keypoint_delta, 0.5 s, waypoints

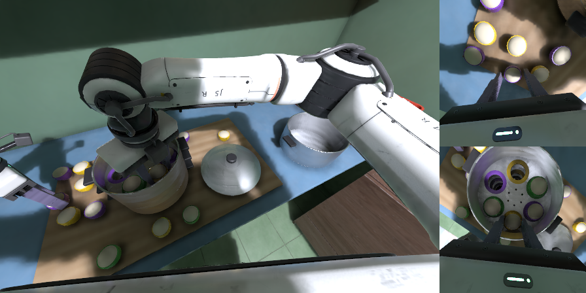R -164 340 198, -17 98 12, 58 0 81, 47. L -504 445 163, 0 100 0, 90 0 -43, 62. Base. Head -4 50. Camera 489, 0 77 64, 100 0 0

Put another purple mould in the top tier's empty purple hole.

R500505499494500493506501509 L500503499482500509518500491 B500500500
